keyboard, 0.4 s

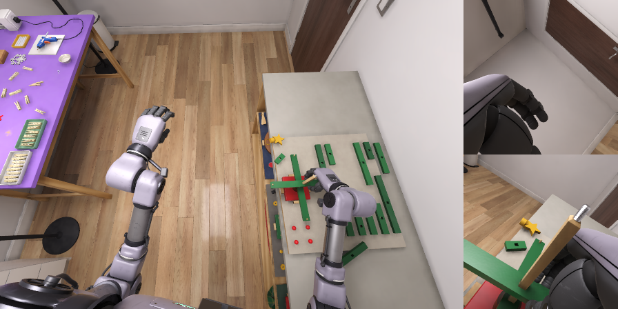R 316 742 165, -14 99 0, -7 -1 100, 20, tips 15 29 124, 22 64 125, 5 64 125, -12 43 56, -28 40 51. L -214 537 321, 8 72 69, -29 67 -68, 42, tips 15 -18 124, 23 -76 125, 5 -75 125, -13 -76 122, -34 -76 109. Base. Head 13 69. Camera 882, 0 93 36, 100 0 0

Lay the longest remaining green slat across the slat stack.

R> f29 x15 L> x1
